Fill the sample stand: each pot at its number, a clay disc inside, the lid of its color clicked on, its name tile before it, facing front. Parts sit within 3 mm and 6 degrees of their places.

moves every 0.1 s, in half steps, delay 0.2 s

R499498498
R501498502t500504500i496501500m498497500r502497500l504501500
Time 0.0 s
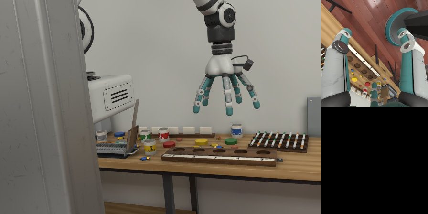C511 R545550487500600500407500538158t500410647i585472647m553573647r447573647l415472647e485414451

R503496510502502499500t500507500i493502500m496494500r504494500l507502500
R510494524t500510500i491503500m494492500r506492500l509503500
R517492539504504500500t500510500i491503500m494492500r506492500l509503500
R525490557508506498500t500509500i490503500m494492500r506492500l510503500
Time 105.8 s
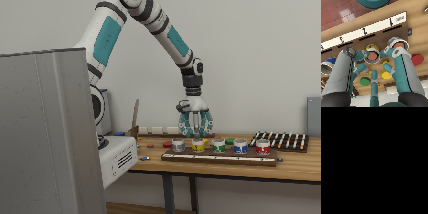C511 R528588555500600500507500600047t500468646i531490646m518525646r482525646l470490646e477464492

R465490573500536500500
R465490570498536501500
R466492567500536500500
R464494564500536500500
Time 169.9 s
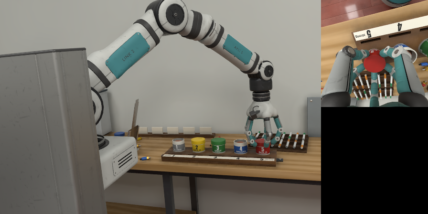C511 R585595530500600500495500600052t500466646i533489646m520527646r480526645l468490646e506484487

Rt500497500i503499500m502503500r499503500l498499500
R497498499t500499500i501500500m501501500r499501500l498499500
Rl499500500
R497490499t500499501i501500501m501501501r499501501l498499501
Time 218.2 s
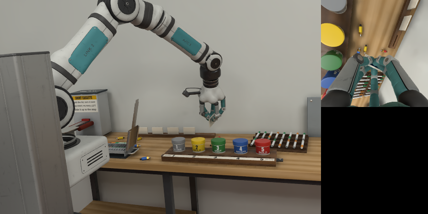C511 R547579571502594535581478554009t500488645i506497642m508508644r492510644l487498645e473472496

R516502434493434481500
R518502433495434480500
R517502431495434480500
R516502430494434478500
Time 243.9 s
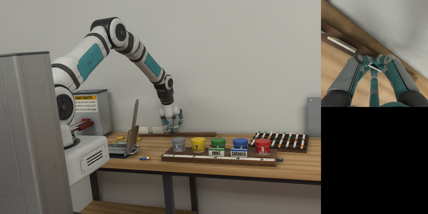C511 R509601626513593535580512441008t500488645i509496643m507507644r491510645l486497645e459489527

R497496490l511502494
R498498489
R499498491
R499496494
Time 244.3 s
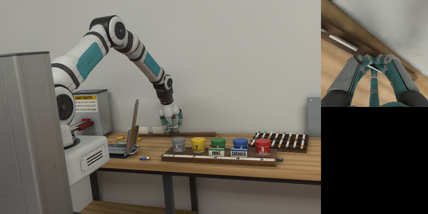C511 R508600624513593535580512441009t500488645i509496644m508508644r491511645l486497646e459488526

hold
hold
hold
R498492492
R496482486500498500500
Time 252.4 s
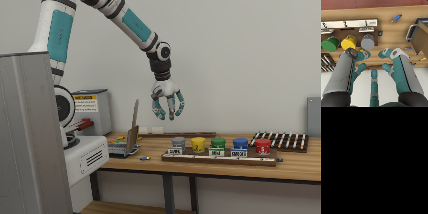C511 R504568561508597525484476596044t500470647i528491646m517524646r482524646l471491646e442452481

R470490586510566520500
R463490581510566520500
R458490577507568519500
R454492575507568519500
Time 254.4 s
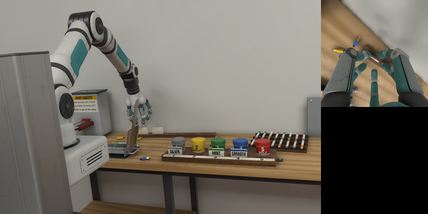C511 R470589637511595530583508445044t500470647i528491646m517524646r482524646l471491646e440482529

R502504499500502500500
R501500497500502500500
hold
hold
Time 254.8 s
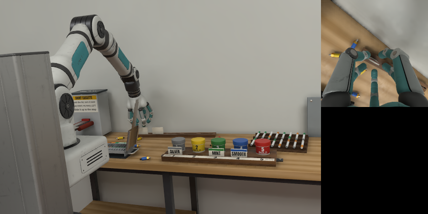C511 R470592638511595530580510441044t500470647i528491646m517524646r482524646l471491646e441485531

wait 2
R503504498500498500500t500502500i499500500m500499500r501499500l501500500
R504512500497496502500
R504526500495494503500t500506497i493502497m496494497r505494497l507502497
R503534498494494501500t500501500i498501500m499498500r501498500l502501500
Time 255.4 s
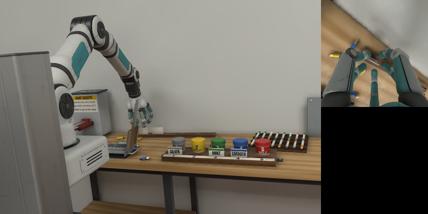C511 R471593638511595530580510441043t500471647i528491646m517524646r483524646l472491646e441486531

R502528496496496500500t500503499i496501499m498497499r502497499l504501499
R501518497t500507498i492503497m495493497r505493497l508503497
Rt500499501i502500501m501502501r499501501l498500501
R501502497i503499502m502503502r498503502l497499502
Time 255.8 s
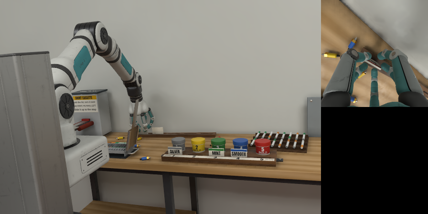C511 R471599638509596527582508444035t500475646i524492645m515520645r485520645l476492645e442491534

hold
Rt500503500i499500501m499499501r501499501l501500501
Rt500507500i494502500m496495500r504495500l506502500
Rt500510500i491503500m494492500r506492500l509503500
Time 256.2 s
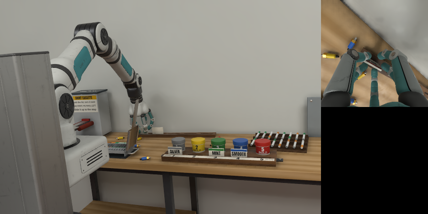C511 R471600638509596527582508444037t500474647i525492646m516522646r484521647l475492647e443491535

Rt500510500i489503500m493491500r507491500l511503500
Rt500505500i495502500m497496500r503495500l505502500
Rt500504500i495502500m497496500r501499500l501500500
Rt500504497i495502496m496495496r505494495l507502495
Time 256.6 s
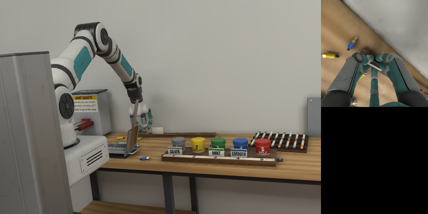C511 R471600638509596527582508444018t500484647i516495647m510514647r489514648l483494648e443491535

Rt500509494i488504492m492490492r509488491l514504491
Rt500512493i485505490m490486489r512484488l519506489
Rt500509495i490503494m492491493r510488491l514504492
Rt500507496i494502496m494493495r508490493l511503494
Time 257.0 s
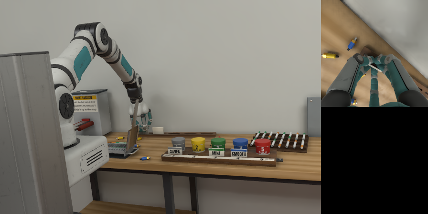C511 R471600638509596527582508444011t500487645i509497643m508509644r491511646l486496645e443491535

Rt500508496i493503496m493492494r509489492l513503493
R501498495t500509495i492503495m492491493r510488491l515503492
R500498493t500510494i491504494m492490492r511487490l516504491
R500496493
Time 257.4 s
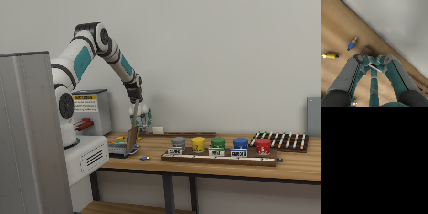C511 R471600638509596527582508444009t500488645i508497643m507509644r491511645l486497645e443491535

R499496494
R499496494
R499498491
hold
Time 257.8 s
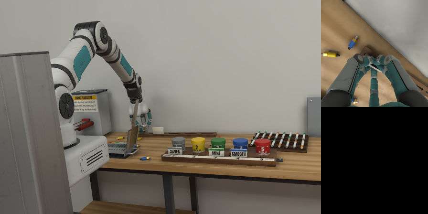C511 R471600637509596527582508443009t500488645i508497643m507508644r491511645l486497645e442490534

hold
hold
R500488496t500507495i494503495m493492494r509489492l513502492
R499478494t500505497i496502497m495495496r507491494l510502494
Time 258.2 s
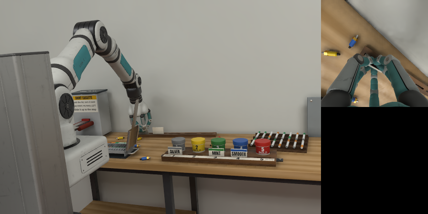C511 R471600636509596527582508444009t500488645i508497643m507508644r491511645l486497645e442490534

R500462488500498500500
R503452482500494500500
R512444469498484497500
R525444457499474494500
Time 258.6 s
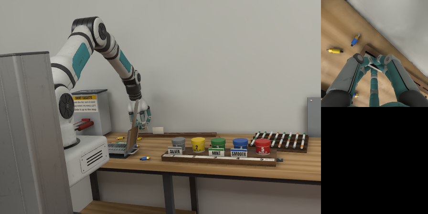C511 R470595635508596527583508444009t500488645i508497643m508508644r491511645l486497645e442487532

R546448441498466492500
R562456429497460490500t500507496m494494495r508491493l511502493
R570466422497454488500t500508496i493503496m493492494r509489492l513502493
R573474420497450488500t500509495i491504494m492491493r510488491l515503491
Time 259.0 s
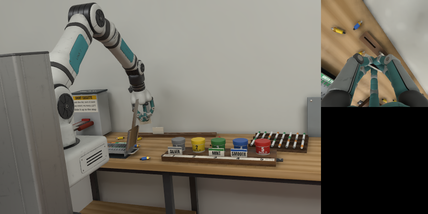C511 R478584625508596527593503463009t500488645i508497643m508508644r491511645l486497645e443477524

R577480418497448488500m491490492r510487490
R579484419496446486500i491504494
R578488420496444486500l515503491
R579488422496442486500
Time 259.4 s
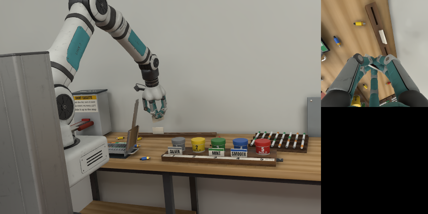C511 R493579608506596528600494500009t500488645i508497642m508508644r491510645l486497645e448469513

R579488422495440484500
R578492420495440484500
R577494418495438484500
R577494418497438483500
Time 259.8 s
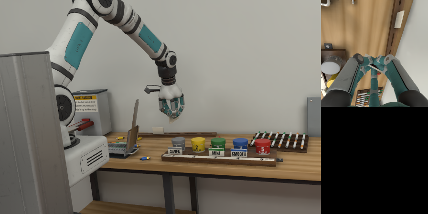C511 R510577591504596528589484542009t500488645i508497642m508508644r491510645l486497645e454465504

R575496419497438483500
R574498418495438484500
R576502417495438484500
R574504418495438484500
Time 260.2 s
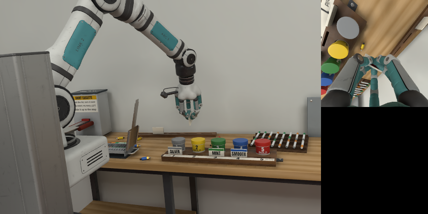C511 R527576574503596528559476577009t500488645i508497642m508508644r491510645l486497645e460464497

R574506418497438483500
R571506417497440483500
R570508415495442484500
R571508417496442486500
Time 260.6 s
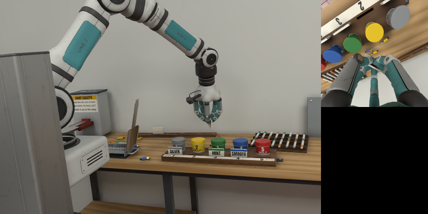C511 R543577556502596526515474595009t500488645i508497642m508508644r491510645l486497645e467466491

R571510417496444486500
R571512417498446485500
R569514418498448485500
R569520421496450486500
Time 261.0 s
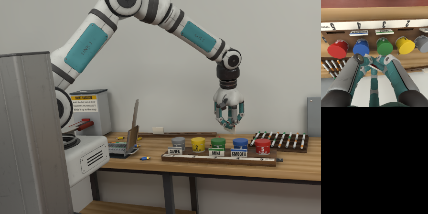C511 R559580538501597524472477593009t500488645i508497642m508508644r491510645l486497645e476470486

R566528427497456488500
R558536437498462489500
R542540453498468492500
R526540473498476492500
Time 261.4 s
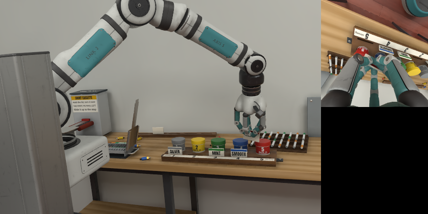C511 R574585521501597523440482578009t500488645i508497642m508508644r491510645l486497645e485477481

R512532488499486494500t500508496i494503496m493493494r509490492l513502493
R501522497500494496500t500506497i496502498m494495496r507492494l510502495
R498512501
R497506499
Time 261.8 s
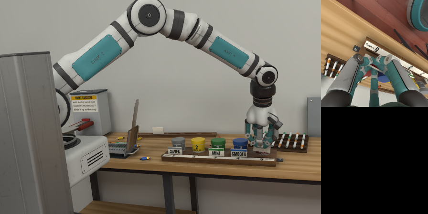C511 R580594516502597522427486567009t500488645i508497642m508508644r491510645l486497645e492483479

R497500499500500500500
hold
hold
hold
hold
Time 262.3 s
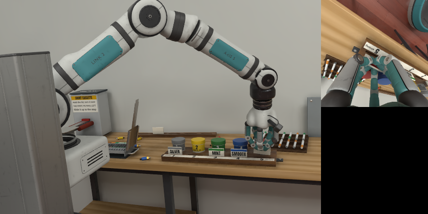C511 R580595517502597522427486567009t500488645i508496643m508508644r491510645l486497645e492484479

R496496500
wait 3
R497506499498500497500
R495514499497500495500
R495512499497500495500
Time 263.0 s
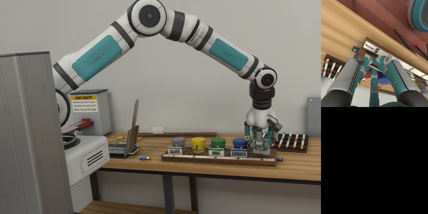C511 R579595517502597522427486567009t500488645i508496643m508508644r491510645l486497645e492484479

R496508498
hold
R498500497
R499500494
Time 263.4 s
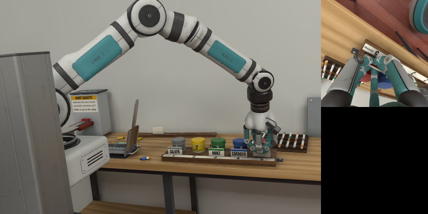C511 R579598517505598520427490567009t500488645i508496643m508508644r491510645l486497645e492484480

R499500494
R500500496498500501500
R500500500497500499500
R499500503497500495500
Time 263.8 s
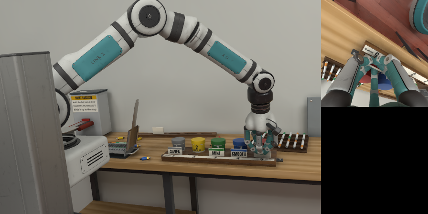C511 R579598516505598520427490567009t500488645i508496643m508508644r491511645l486497645e492484480

R495502503496500493500
R495502503499500491500
R495504503503502493500
R496502500
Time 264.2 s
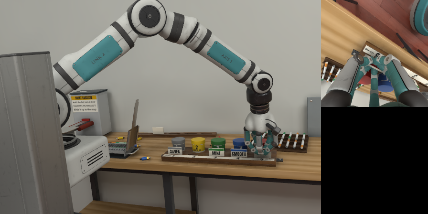C511 R579599516507598518427493568009t500488645i508496643m508508644r491511645l486497645e492484481

R497500499
hold
hold
R499498498506490499500t500506497
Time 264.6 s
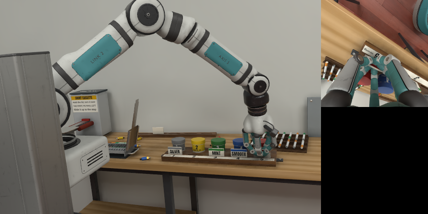C511 R579600517510598519427494568009t500488645i508496643m508508644r491511645l486497645e491483481

R502500499510484497500t500503498i498501499m496497497r505494496l508501496
R501500497506490499500t500496500i506499502m501504501r500501499l500498499
R497498499503496501500t500489502i513497504m506510503r496508501l492496501
R497498499t500489502i513497504r496508501l492496501
